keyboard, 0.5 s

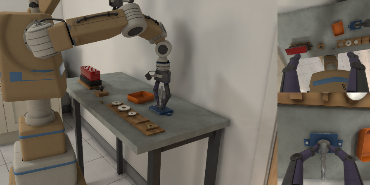R 104 393 1092, 0 100 0, -52 0 86, 26, tips 0 -21 146, 0 22 147. L -106 91 1314, 0 100 0, 41 0 -91, 126, tips 0 75 146, 0 -74 147. Base. Camera 437, 0 31 95, 100 -1 0

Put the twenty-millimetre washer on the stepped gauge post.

R> z40 thumb 0 -24 1 index 0 26 3
